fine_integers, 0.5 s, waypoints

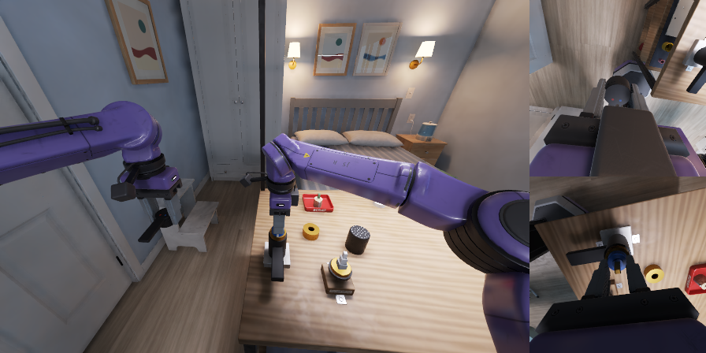R 505 -11 140, 0 0 -100, 100 0 0, 30. L 443 259 211, 0 0 -100, 0 -100 0, 41. Base. Camera 140 5 502, 87 5 -50, 6 -100 0
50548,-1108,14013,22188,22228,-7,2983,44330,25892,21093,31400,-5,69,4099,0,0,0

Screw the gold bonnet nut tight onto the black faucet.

54692,-6170,18132,17377,26151,-6,6982,44363,25903,21115,31403,-5,65,3094,-18,0,-4
